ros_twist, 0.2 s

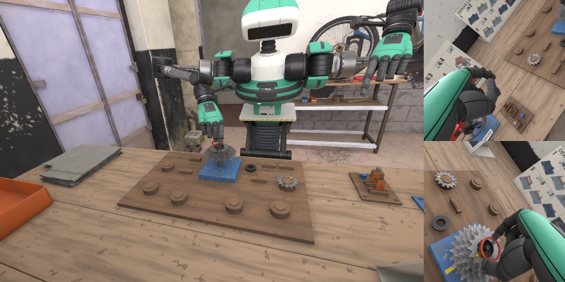R 484 -140 134, 1 1 -100, 87 50 1, 24, tips 14 20 124, 15 72 125, 6 45 63, -10 43 56, -22 42 50. L 395 300 281, 0 -1 -100, -91 42 0, 0, tips 33 -78 94, 29 -110 122, 6 -40 64, -10 -38 59, -22 -37 54. Base. Camera 1054 43 421, -85 -31 -43, -29 95 -10

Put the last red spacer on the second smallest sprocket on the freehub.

right_twist: {linear: {x: 0.002, y: 0.012, z: -0.016}, angular: {x: 0.00, y: 0.00, z: 0.00}}
right_gripper: {position: 0.008}
right_thumb: {thumb_x: 0.000, thumb_y: 0.000, thumb_z: 0.000}
right_index: {index_x: 0.000, index_y: 0.000, index_z: 0.000}
right_middle: {middle_x: 0.000, middle_y: 0.000, middle_z: 0.000}
right_ring: {ring_x: 0.000, ring_y: 0.000, ring_z: 0.000}
right_little: {little_x: 0.000, little_y: 0.000, little_z: 0.000}
left_twist: {linear: {x: 0.000, y: 0.000, z: 0.000}, angular: {x: 0.00, y: 0.00, z: 0.00}}
left_gripper: {position: 0.000}
left_thumb: {thumb_x: 0.000, thumb_y: 0.000, thumb_z: 0.000}
left_index: {index_x: 0.000, index_y: 0.000, index_z: 0.000}
left_middle: {middle_x: 0.000, middle_y: 0.000, middle_z: 0.000}
left_ring: {ring_x: 0.000, ring_y: 0.000, ring_z: 0.000}
left_little: {little_x: 0.000, little_y: 0.000, little_z: 0.000}
cmd_vel: {linear: {x: 0.000, y: 0.000}, angular: {z: 0.00}}
